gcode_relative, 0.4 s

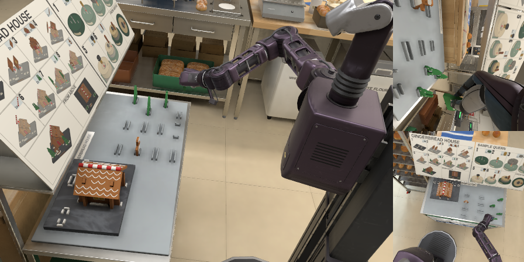R 515 -358 196, 34 -71 -62, 93 35 11, 0, tips 13 31 104, 13 47 106, 5 38 52, -9 35 47, -18 36 43. Base. Camera 210 679 855, 17 -76 -63, -94 -31 11

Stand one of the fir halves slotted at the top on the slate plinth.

G91 G1 X0.2 Y0.0 Z0.0 A0.0 B0.0 C0.0 S0.4
M100 (base) -1.5 42.9 4.4
